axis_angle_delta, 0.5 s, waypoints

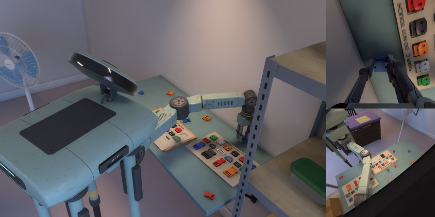R 823 -285 42, 0 0 -100, -82 57 0, 32. Base. Camera -418 -686 1042, 66 51 -55, 61 -79 0

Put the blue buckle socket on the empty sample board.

position: -4.3 14.5 2.6; rotation: 0.00 -0.01 1.00 27.0; gripper: 0.1
base: 0.0 0.0 0.0
